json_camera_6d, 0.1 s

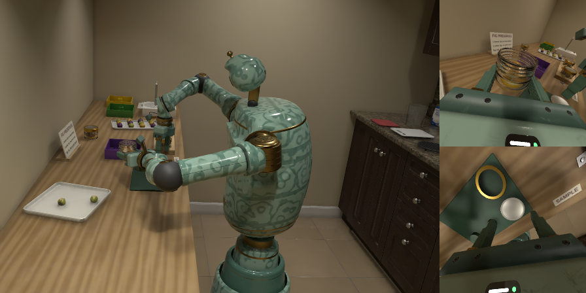R -247 19 1839, -10 94 33, 31 -28 91, 73. L -364 26 1676, -66 -19 72, 75 -16 64, 62. Base. Camera 1596, 10 -94 -32
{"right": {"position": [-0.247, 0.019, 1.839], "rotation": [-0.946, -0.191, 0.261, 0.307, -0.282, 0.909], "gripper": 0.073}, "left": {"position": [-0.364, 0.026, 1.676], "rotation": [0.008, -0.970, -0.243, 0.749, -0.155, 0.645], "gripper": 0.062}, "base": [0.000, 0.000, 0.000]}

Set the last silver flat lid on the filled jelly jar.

{"right": {"position": [-0.247, 0.023, 1.841], "rotation": [-0.949, -0.188, 0.254, 0.300, -0.283, 0.911], "gripper": 0.073}, "left": {"position": [-0.364, 0.026, 1.676], "rotation": [0.010, -0.970, -0.244, 0.749, -0.154, 0.644], "gripper": 0.052}, "base": [0.000, 0.000, 0.000]}
